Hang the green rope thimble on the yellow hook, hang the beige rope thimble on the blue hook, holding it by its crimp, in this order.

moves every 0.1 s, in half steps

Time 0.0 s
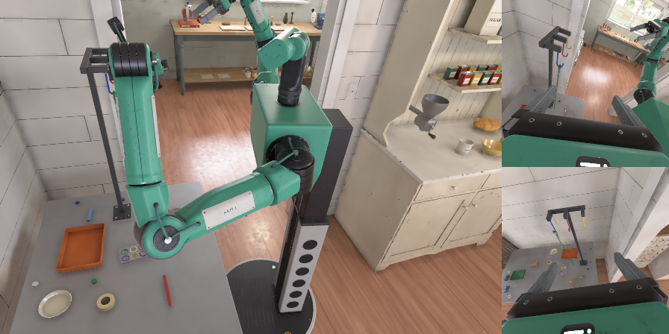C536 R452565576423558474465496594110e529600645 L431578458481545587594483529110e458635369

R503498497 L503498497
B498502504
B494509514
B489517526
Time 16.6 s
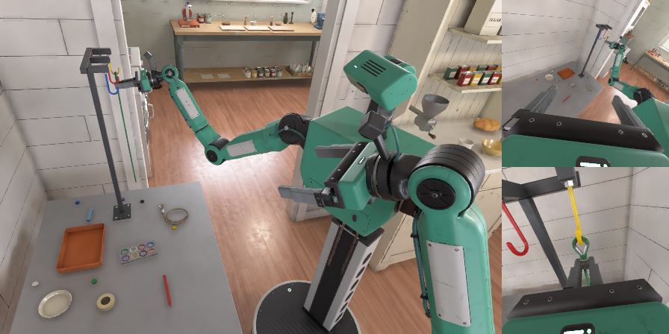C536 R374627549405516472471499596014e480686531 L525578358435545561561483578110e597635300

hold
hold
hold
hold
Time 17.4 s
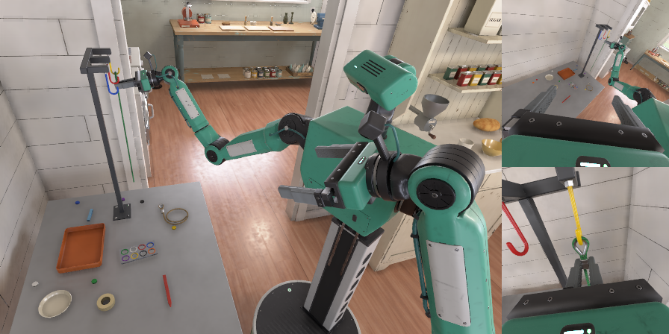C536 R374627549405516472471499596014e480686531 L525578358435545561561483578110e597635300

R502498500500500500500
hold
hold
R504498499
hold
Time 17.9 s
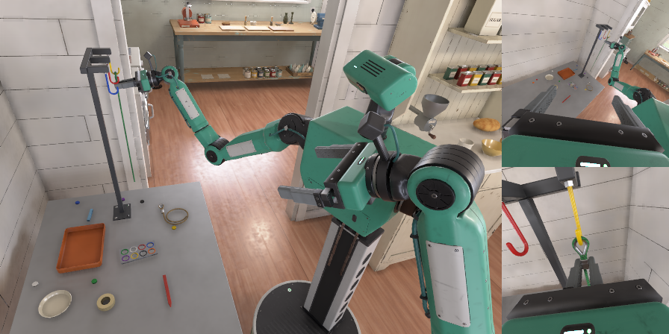C536 R374627549405516472472500596014e480686531 L525578358435545561561483578110e597635300

R504496501500500500500
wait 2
R504496499
R504496499500500502518
hold
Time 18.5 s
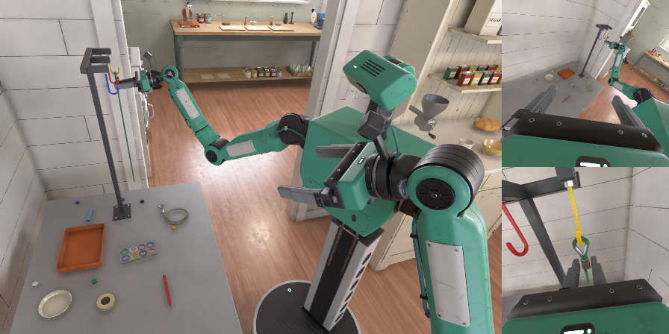C536 R374627549405515472472499596031e480686531 L525578358435545561561483578110e597635300

hold
hold
R511498501500500498500
R528500505501498496500
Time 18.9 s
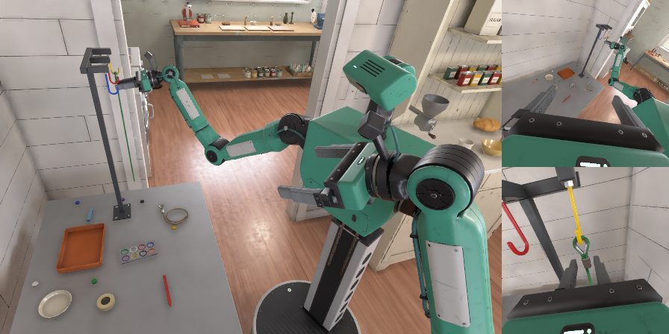C536 R375627549405516472471500596032e480686531 L525578358435545561561483578110e597635300

R546500511
R566502516499502496500
R569512513496508491500
R552534501496514483500e519530487
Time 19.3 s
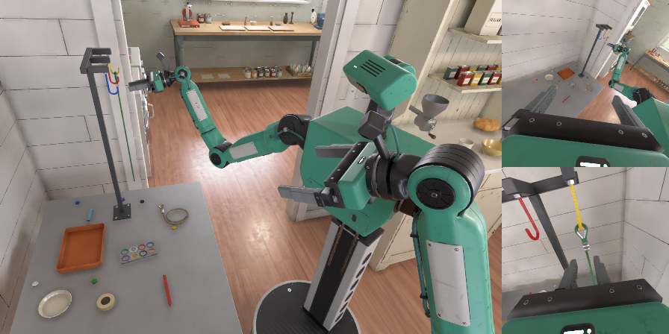C536 R388629552405521475475503597032e484691532 L525578358435545561561483578110e597635300

R530552490494520475500
R513562480493522471500
R504566476493522471500
R502568477493524471500
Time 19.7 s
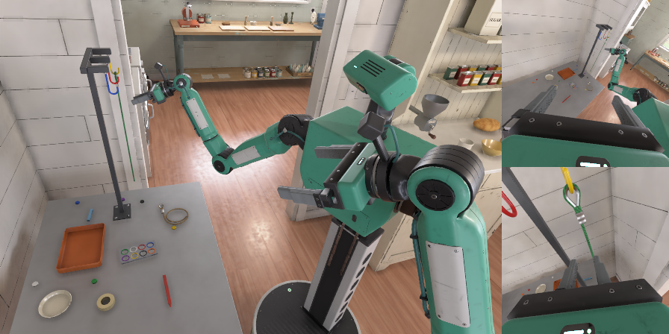C536 R390644547409540489493512599032e488696529 L524578358435545561561483578110e597635300

R504568476493524471500
R506568476493524473500e521512511
R508568473493526473500e532506537
R510572475493526473500e532500545
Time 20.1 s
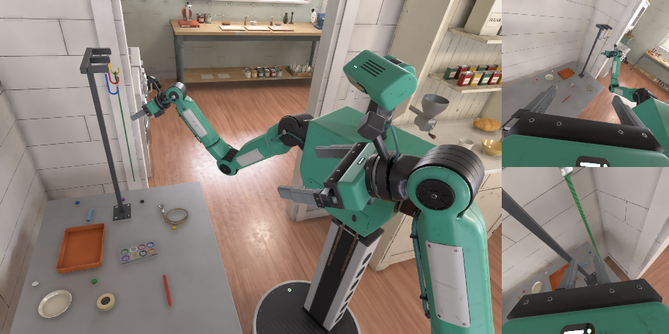C536 R390659542418558503516517597032e493699531 L525578358435545561561483578110e597635300

R510574475494526475500e528494544
R510576475494528475500e522488544
R512580474494528475500e518482545
R514580474494528477500e514472548
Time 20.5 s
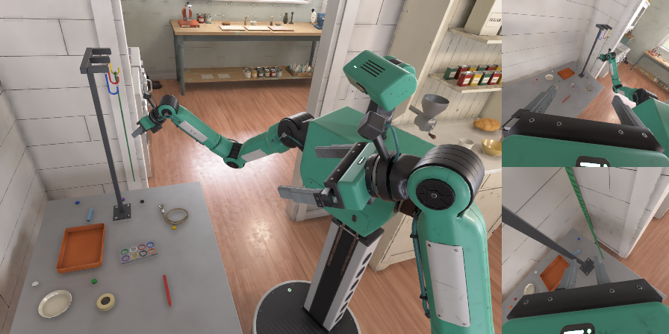C536 R391675537430570514536517592032e499697541 L525578358435545561561483578110e597635300

R516584473494530477500e509464551
R520586472496530478500e502458549
R522590474499532480500e496456542
R524594473499534482500e490454534
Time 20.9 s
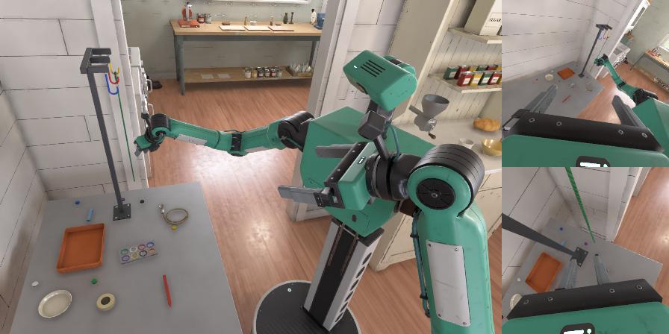C536 R395697530450582529562510578032e500689551 L525578358435545561561483578110e597635300

R526600473498534484500e484454525
R528600474498532486500e480458518
R533600475499530488500e476464510
R535600476498528490500e476470502
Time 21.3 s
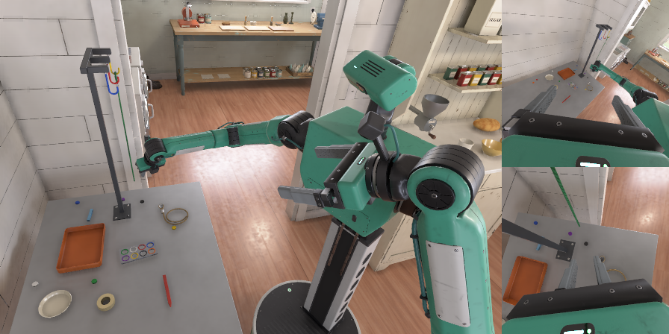C536 R401721524467586538579503561032e497680556 L525578358435545561561483578110e597635300

R536600478496526491500e478480495
R538600480496524493500e484500486
R540600479495524495500e491518480
R538598480495522495500e501538471
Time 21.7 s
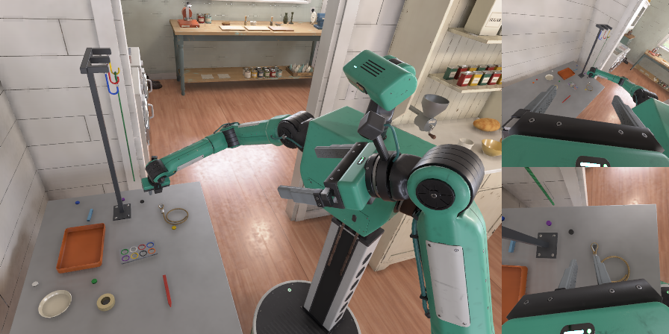C536 R408741521477588541588501547032e494679554 L525578358435545561561483578110e597635300

R533596483495518495500
R524590488497510497500e506542467
R513576495500504500500e494518477
R506554499e494512483
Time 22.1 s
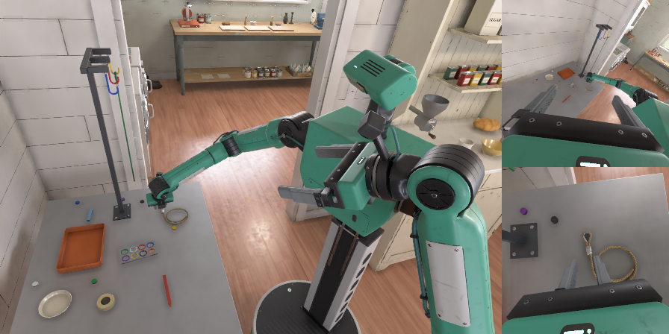C536 R412763518483589541592499538032e494687548 L525578358435545561561483578110e597635300

R504534499498500500500
R504514499
R502500501500500500500
hold
R502496500
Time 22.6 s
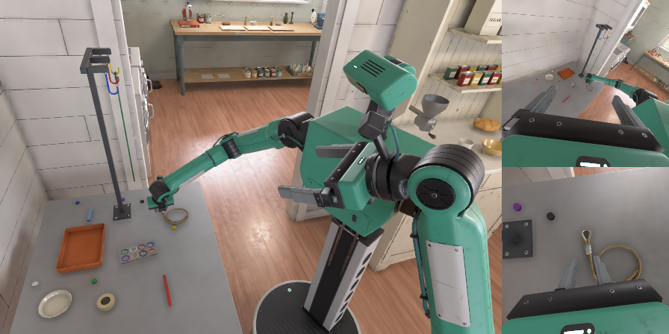C536 R412766518484590541592499538032e494688547 L525578358435545561561483578110e597635300

hold
hold
R500496500
hold
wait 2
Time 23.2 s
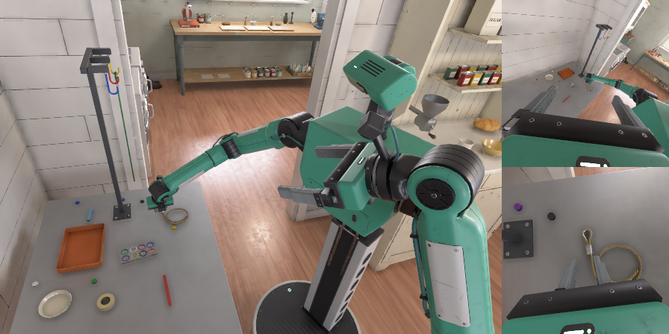C536 R412766518484590541592499538032e494688546 L525578358435545561561483578110e597635300

R502508514500502500500
R501518527500504500500
R500524531
R501528529500502502500
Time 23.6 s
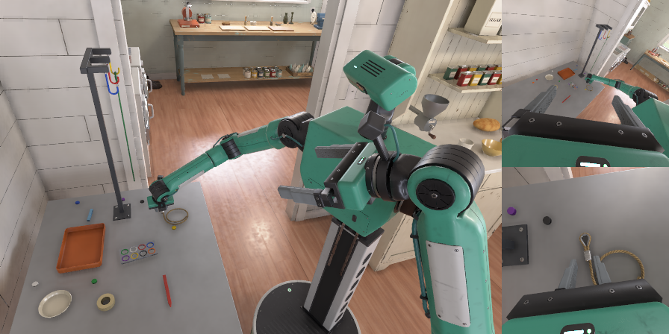C536 R412770523485590541593499536032e495689546 L525578358435545561561483578110e597635300

R501528518500502502500
R502524508
R502512501
hold
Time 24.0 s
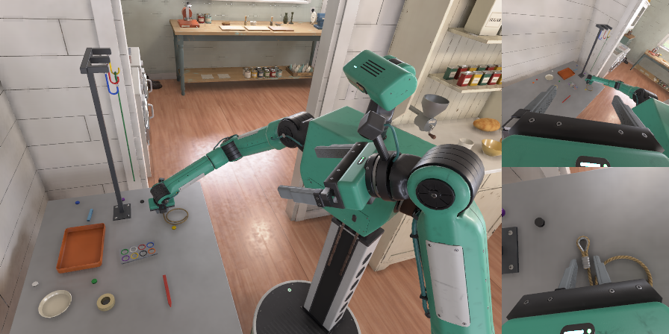C536 R411775525485590541593500536032e495691545 L525578358435545561561483578110e597635300

hold
hold
R502500500
R502502500
R502502500
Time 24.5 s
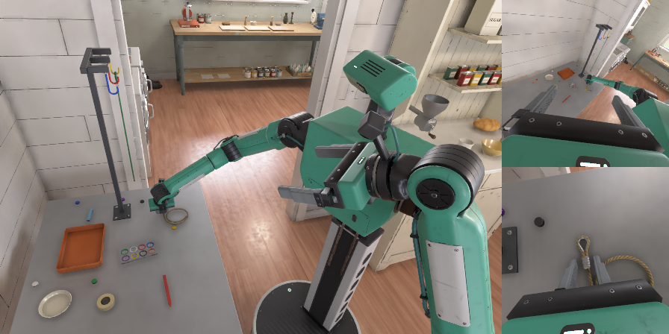C536 R411776525484590541593500536032e495691545 L525578358435545561561483578110e597635300

R502502500e491494498
R502502500e487490499
R502498500e499502496
hold
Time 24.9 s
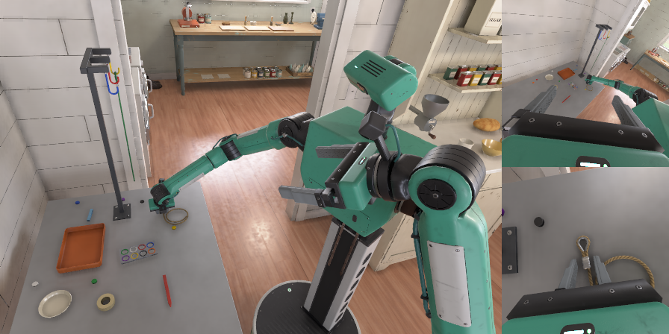C536 R411776525484590541593500536032e494690545 L525578358435545561561483578110e597635300

hold
hold
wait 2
R502498500500500500468
hold
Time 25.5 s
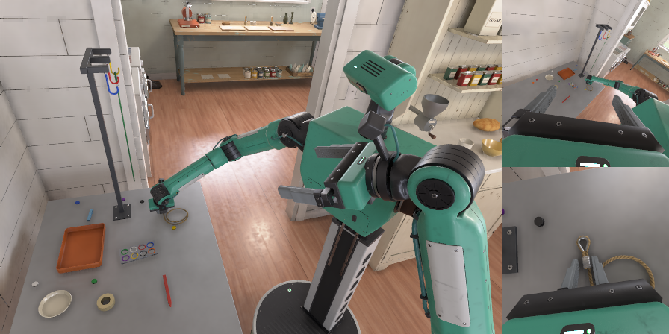C536 R411776525484590541593500536016e495690545 L525578358435545561561483578110e597635300

hold
R504498501
hold
hold
R504494499
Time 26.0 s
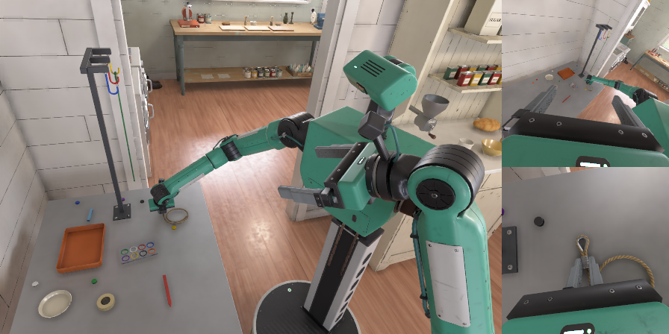C536 R411776525484590541593500536014e495690545 L525578358435545561561483578110e597635300

R508480498
R512460497
R517438496
R521420493
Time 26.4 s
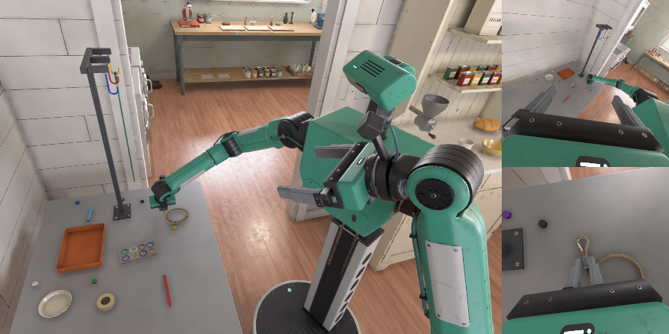C536 R413770525484590541593500536014e495686550 L524578358435545561561483578110e597635300

R522412490
R518406489502496500500
R512400489504490501500
R505394488506484500500
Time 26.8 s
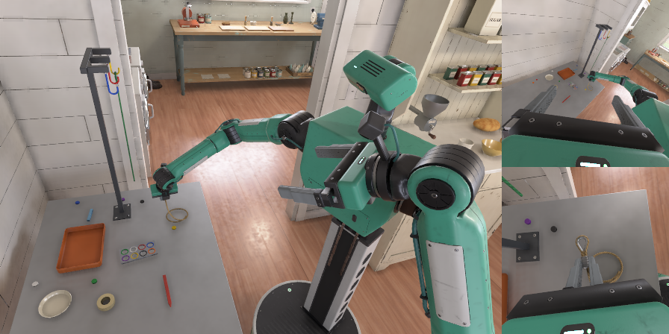C536 R417751522483589542592500538014e494674558 L525578358435545561561483578110e597635300

R499390488507478502500
R493388487507474504500e483428521
R491388490507472504500e489428521
R493388489506470507500e497434521
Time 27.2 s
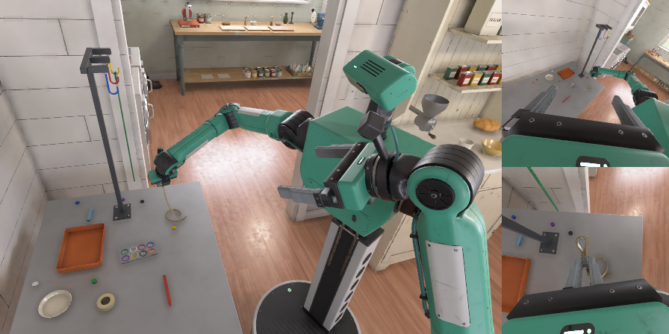C536 R415725519471586542582500557014e491657564 L525578358435545561561483578110e597635300

R493390487506470507500e509462520
R493390489504470509500
R494388491505468511500
R496388493505468511500
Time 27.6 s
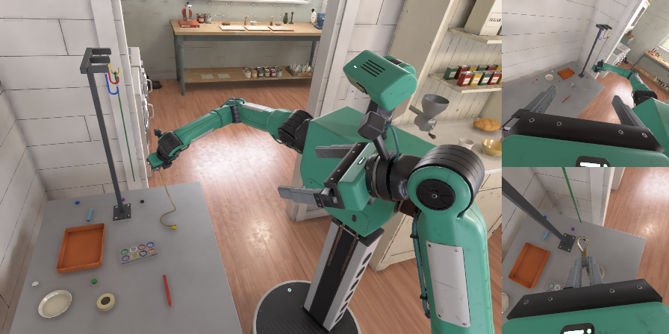C536 R413701516456582536566502575014e497655568 L525578358435545561561483578110e597635300

R496388493503468514500
R498388492503466514500
R499388494504466515500
R500388494502466516500
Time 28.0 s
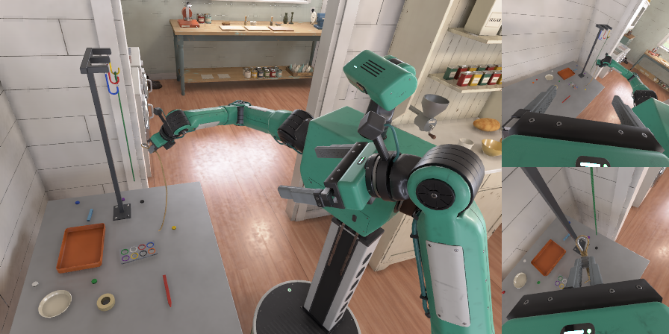C536 R412676515440576525545505589014e502660570 L525578358435545561561483578110e597635300

R503390495502468516500e509506504
R503390497504468515500
R505394497504466517500
R507394496503466518500
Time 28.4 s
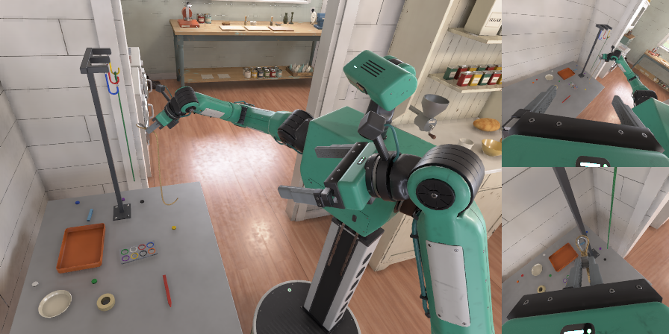C536 R413653514427568510520507598014e504662571 L525578358435545561561483578110e597635300

R510396498503468520500
R510398498503470520500e495498497
R512400499503470520500e493494498
R512400499503468520500e489494497
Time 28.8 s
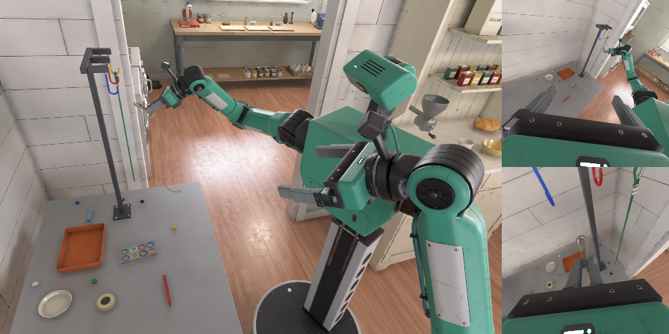C536 R414631513418557493495505600014e503663570 L525578358435545561561483578110e597635300

R512404497503468520500
R505406495503470520500
R479430489502478516500
R454456483501486512500
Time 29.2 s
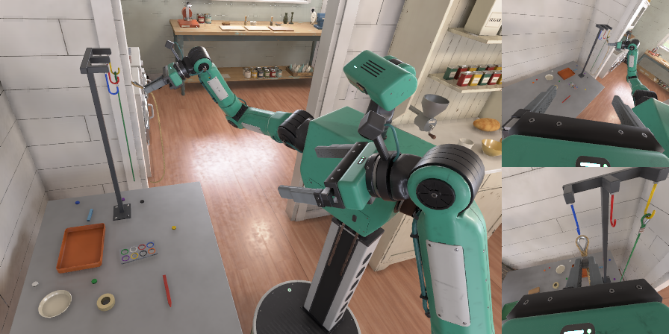C536 R413612512414546476473501596014e499660568 L525578358435545561561483578110e597635300

R452480481
R464492487
R484498494
hold
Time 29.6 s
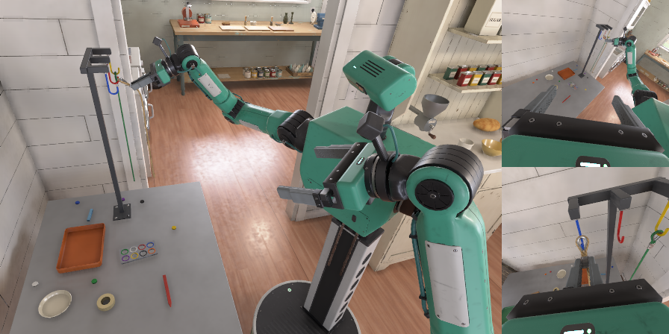C536 R404610509414544474471500596014e496655568 L524578358435545561561483578110e597635300

hold
hold
hold
hold
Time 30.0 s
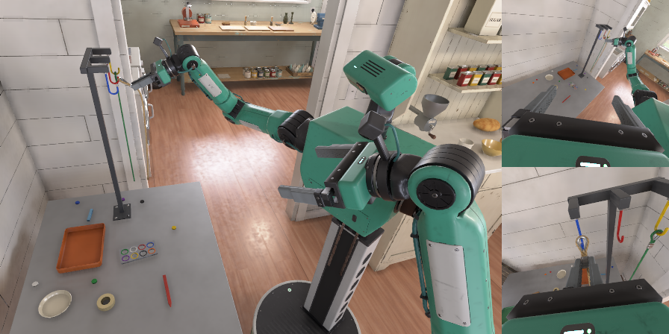C536 R405610509414544474471500596014e496655568 L525578358435545561561483578110e597635300

hold
hold
hold
hold
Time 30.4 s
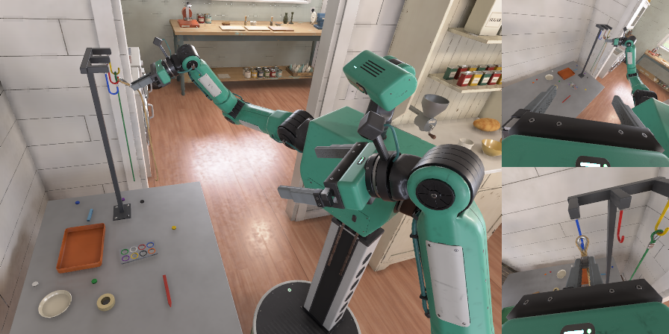C536 R404610509414544474471500596014e496655568 L525578358435545561561483578110e597635300

R492504494500498500500
R482512488
R482518488500498502500
R490520492499498504500
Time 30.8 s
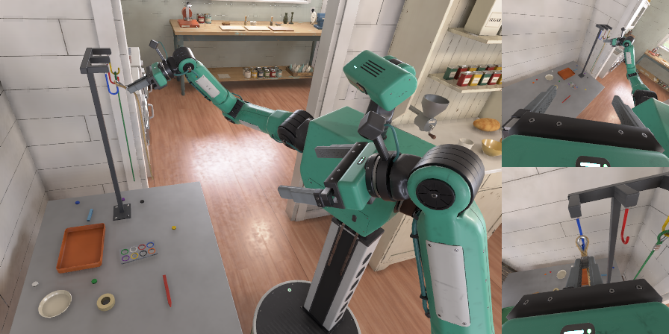C536 R401613507414544473470500595014e495655568 L525578358435545561561483578110e597635300

R495522497496498509500e518520506
R500522498494500516500
R498524499494500524500
R495522497491500529500
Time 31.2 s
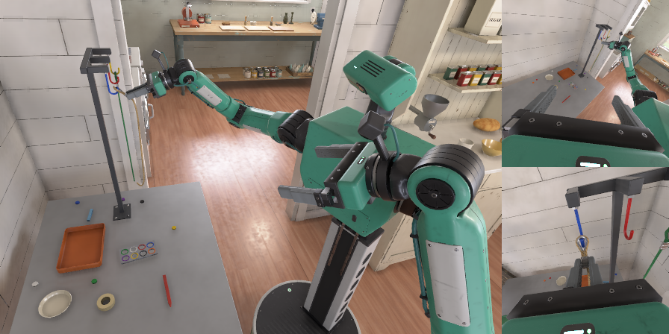C536 R399619506410533471469499595014e501663569 L525578358435545561561483578110e597635300

R493518496490500532500
R491514496488500534500
R488514495489500536500
R488512495489500536500e524556479
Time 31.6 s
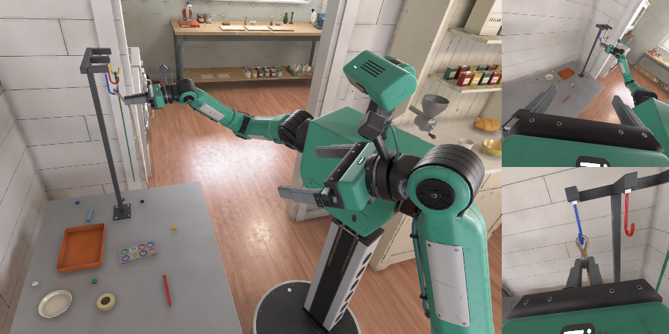C536 R396623505405507469469500595014e508676566 L525578358435545561561483578110e597635300

R488510495489500536500
R488508495490500534500
R490508492491500529500e501564448
R492506494493500522500e496560445
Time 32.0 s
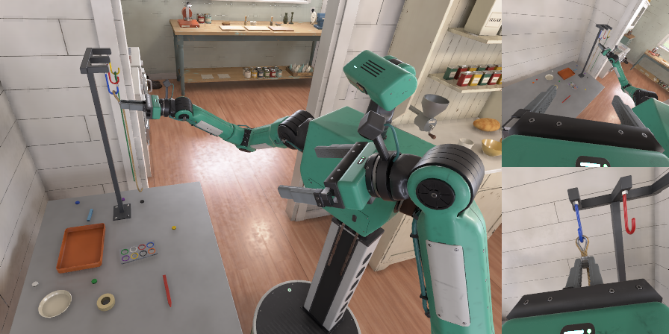C536 R393625504407481470469499595014e511689558 L525578358435545561561483578110e597635300

R499502496495500514500
hold
R504498501
hold
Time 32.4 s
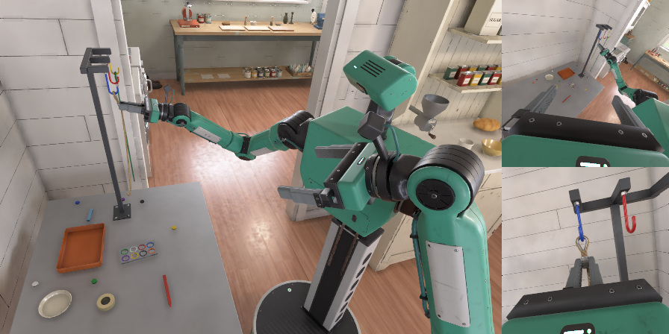C536 R392626504408475470470499595014e511695553 L525578358435545561561483578110e597635300

hold
hold
hold
hold
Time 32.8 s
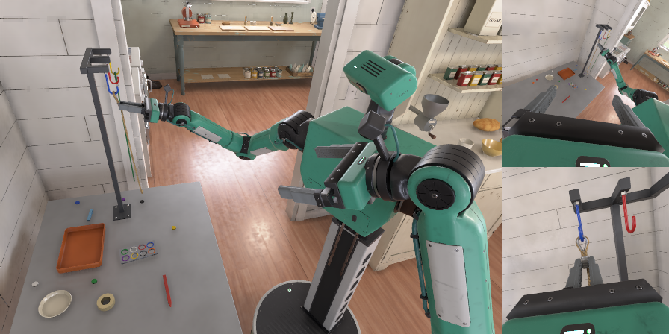C536 R392626504408475470470499595014e511694553 L525578358435545561561483578110e597635300

R504498501
hold
hold
hold
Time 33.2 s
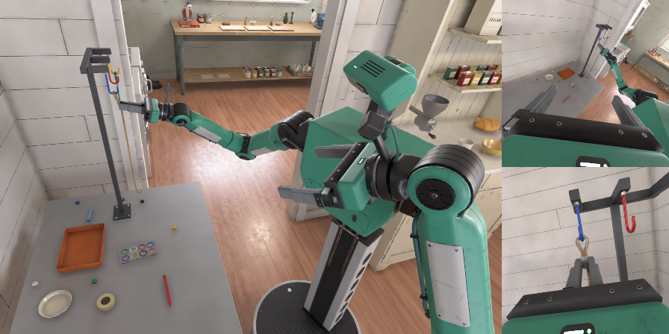C536 R392626504408475470470499595014e511694554 L525578358435545561561483578110e597635300

hold
hold
hold
hold
